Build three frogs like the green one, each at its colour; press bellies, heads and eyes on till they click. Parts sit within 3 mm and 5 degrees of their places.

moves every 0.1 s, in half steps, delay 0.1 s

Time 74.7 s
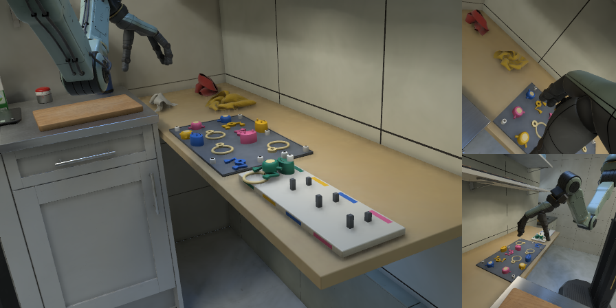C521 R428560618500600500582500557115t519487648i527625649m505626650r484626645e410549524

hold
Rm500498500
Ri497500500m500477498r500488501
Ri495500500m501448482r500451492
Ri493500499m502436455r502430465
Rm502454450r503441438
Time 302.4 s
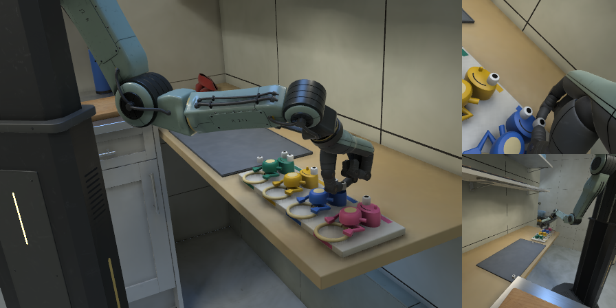C521 R555614473504600502579496561002t522540628i525569631m508554576r486552567e453558483

R493474513500504500500t502514493i502485491
R485470528500512500500t502512494i502487492
R470482555500522500500t502511495i503488493
R460494580501532498500t502510496i502489494
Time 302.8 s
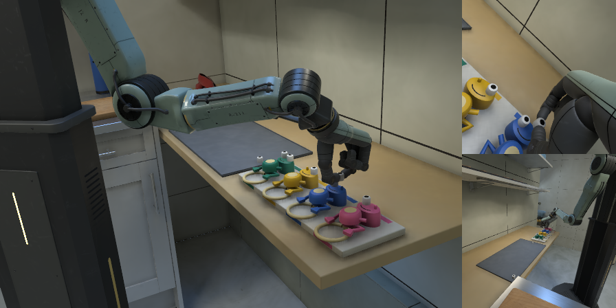C521 R554608476504600502582496557003t522540628i524569631m508554576r486552567e450559485

R453500594501538498500i502490494
R453502594501538498500t501509497i501491495
R462506574501530498500
R475512549501520498500
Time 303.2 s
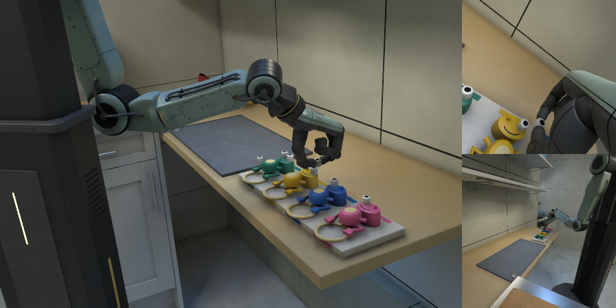C521 R544607495505600501594495533003t522539628i524569630m508554576r486552567e431565496

R489518526501512498500
R497520510
R499512502
hold
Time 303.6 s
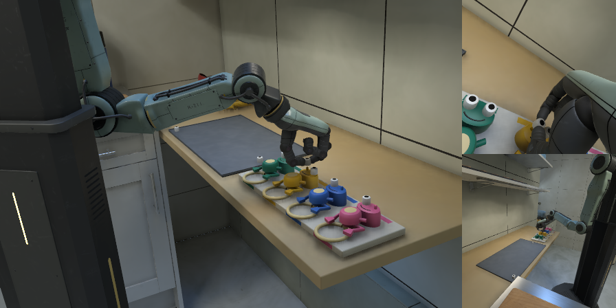C521 R541611502506600501597494523003t522539628i524569630m508554576r486552567e424566499

hold
R500502500
R500506500499500502500
R500506500
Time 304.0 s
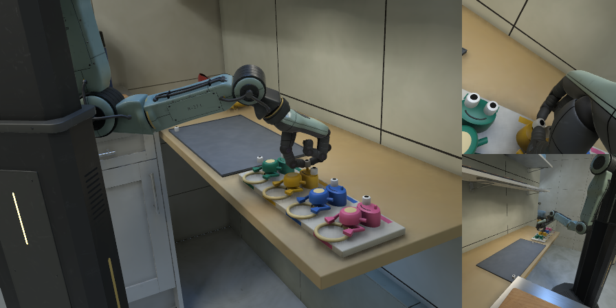C521 R541612502506600501597494523003t522539628i524569630m508554576r486552567e424566499

R499508502
R499512502
R500512500t502508497i502492496
R500508500
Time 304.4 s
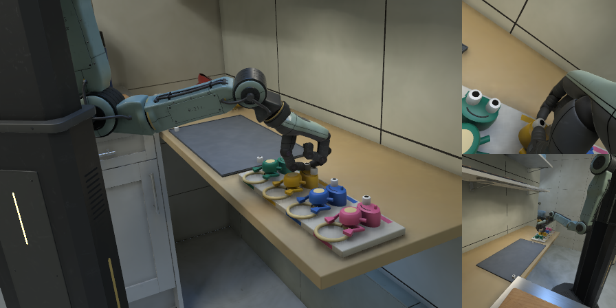C521 R541613502506600500597494523003t522539628i524569630m508554576r486552567e424566499

hold
hold
R500512500499504502500t502515493i502486492m500500501r500500501
R500518500497506500500t503523488i504479486
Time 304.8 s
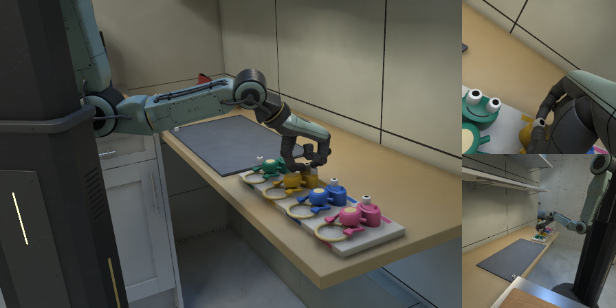C521 R541614502506600500597494523003t522539628i525569630m508554576r486552567e424566499

R500522500500504500500t503525487i504477485
R498528499
R498534499m500500499r500500499
R500540500
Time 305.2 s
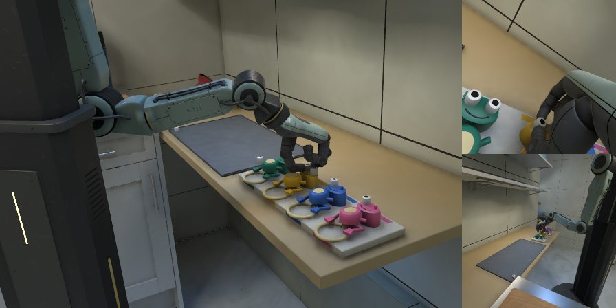C521 R541615502507600500598494520003t522540627i525569630m508554577r486552568e424566499

R500540500499500502500
R497538500
R497526500
R497512500
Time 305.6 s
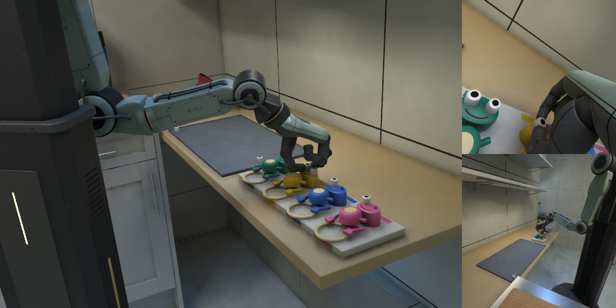C521 R541615502506600499598494520003t522539627i525569630m508554576r486552567e425566499

R497504500
R498500499
R500498500
R500500500
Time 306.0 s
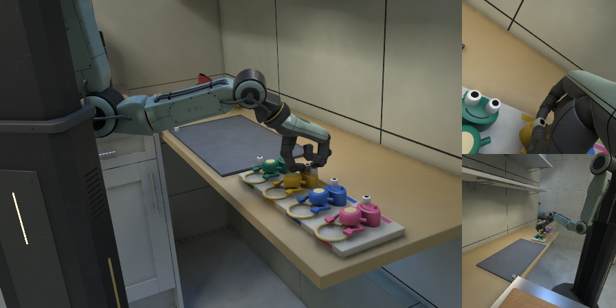C521 R541614502505600499598495520002t522540628i525569631m508554576r486552567e424567499

R500500500
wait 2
R500498500500502500500
R500496500500504500500
hold
